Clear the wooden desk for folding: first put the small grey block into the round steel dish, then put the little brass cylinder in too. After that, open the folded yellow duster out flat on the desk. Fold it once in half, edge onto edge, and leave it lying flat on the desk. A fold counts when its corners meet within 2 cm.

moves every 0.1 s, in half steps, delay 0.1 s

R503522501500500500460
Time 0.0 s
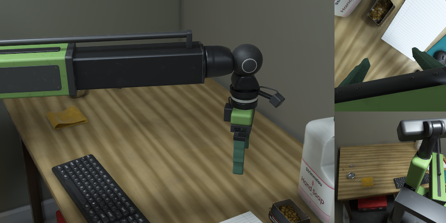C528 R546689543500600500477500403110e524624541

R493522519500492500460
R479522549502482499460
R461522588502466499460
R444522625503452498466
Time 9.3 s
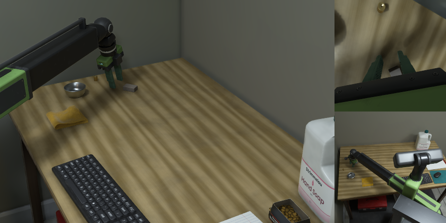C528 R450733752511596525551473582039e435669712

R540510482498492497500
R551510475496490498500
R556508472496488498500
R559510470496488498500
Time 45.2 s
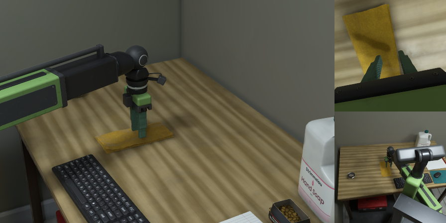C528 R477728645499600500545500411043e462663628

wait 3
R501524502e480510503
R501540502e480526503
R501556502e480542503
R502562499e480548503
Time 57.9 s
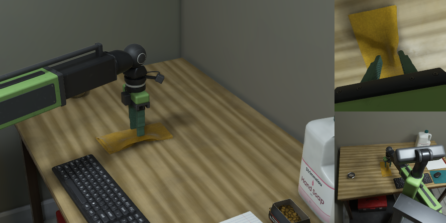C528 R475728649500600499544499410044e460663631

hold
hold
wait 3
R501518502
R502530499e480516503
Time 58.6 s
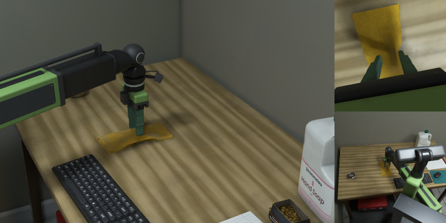C528 R474728650500600500544500410044e460663632

R500546500e480534503
R502560499e480546503
R503560501e480546503
R503546501e482534504
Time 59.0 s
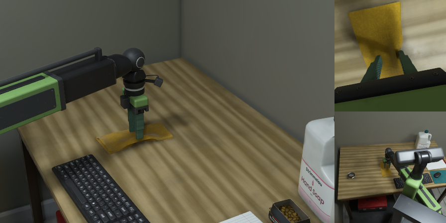C528 R474733650500600500544500410044e459666632

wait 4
R501514502
hold
R501516502
hold
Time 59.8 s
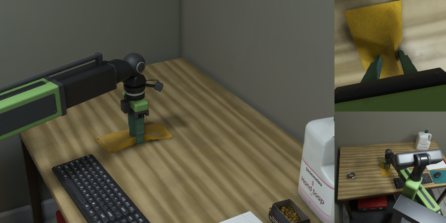C528 R474736650500600500544500410044e460670632

hold
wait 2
R502506499e480492503
R502494499e480480503
R502482499e480468503
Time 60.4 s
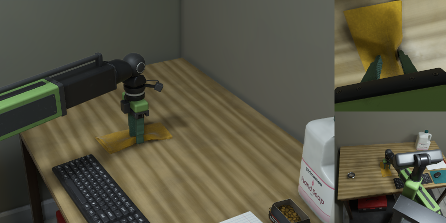C528 R474736650500600500544500410044e460671632

R503480501e482468504
hold
hold
hold
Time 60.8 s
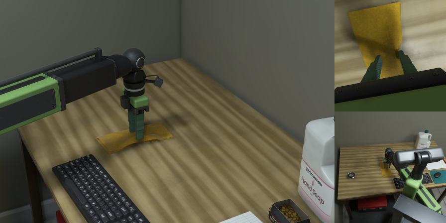C528 R474732650500600500544500410044e460666632

hold
R494514513497500499470
R487512525496502498500
R487512525
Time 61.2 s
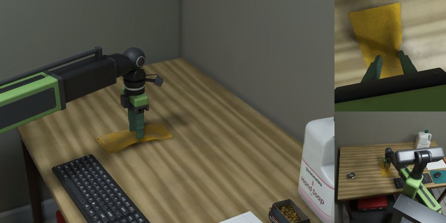C528 R474731650500600499544500410037e460666632

hold
R497514507499500498500
hold
R501514502
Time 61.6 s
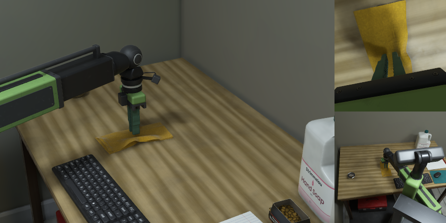C528 R473731653501600498544498410014e457666636

hold
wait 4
R503522501e482508504
R503534501e482520504
R503544501e482532504
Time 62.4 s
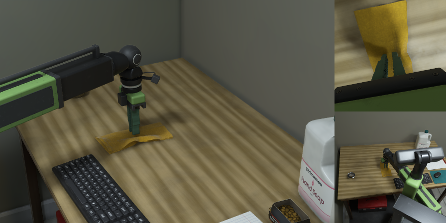C528 R473731653501600498544497410014e457666636

R500542500e482530504
R500532500
hold
hold
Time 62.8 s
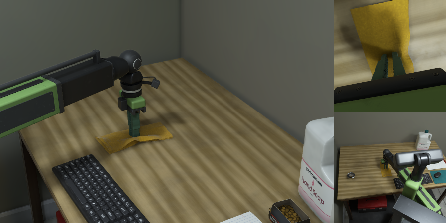C528 R472735653501600498544497410014e457670636

R503514501
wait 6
R501516502
hold
hold
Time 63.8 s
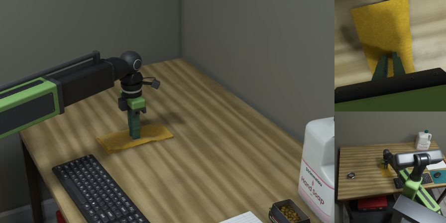C528 R473736653501600498544497410014e457670636

hold
R503514501
R502514499500500500516
R506514494
R509514487498500501531
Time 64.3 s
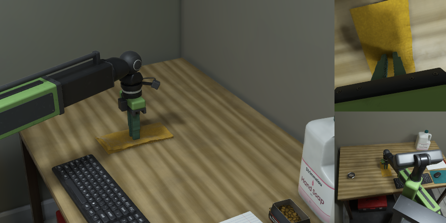C528 R473736653501600498544498410022e457671636

R511514484499500503500
R513514483
R511514484
R510514486
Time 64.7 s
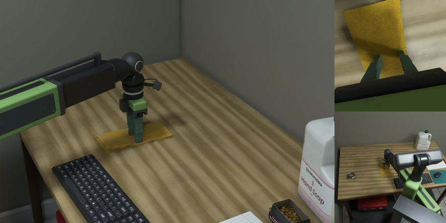C528 R474736651500600499544499410045e459671634

hold
hold
hold
hold
R503514498500500500500
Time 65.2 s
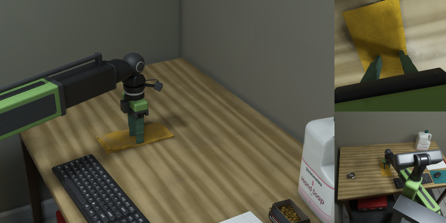C528 R474736650500600498544499410045e459671633

hold
hold
R503512501
R503510501
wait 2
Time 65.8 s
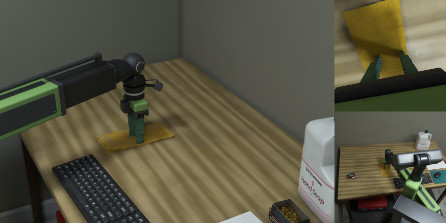C528 R474736650500600499544499410046e459670632

hold
hold
R508512486500500500495
R513512475503500501500
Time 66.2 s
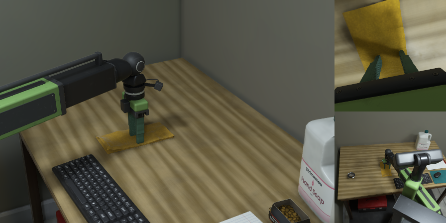C528 R474735650500600498544499410046e459670633

R513512475
hold
hold
R503514498
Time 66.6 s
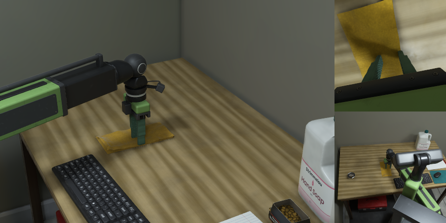C528 R476735646500600500544500410041e460670629

hold
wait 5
R500516500
R500520500
hold
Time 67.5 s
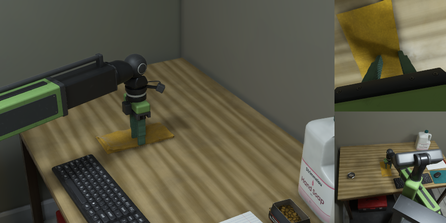C528 R476735646500600500544500410041e460670629

R503518501
hold
hold
R500516504500500500494
R500514507500500500490
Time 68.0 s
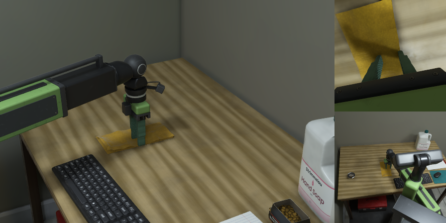C528 R476736646500600500544499410041e460671629

R497514511501500502490
R496516512501500502490
R496516512
R494516513501500502490
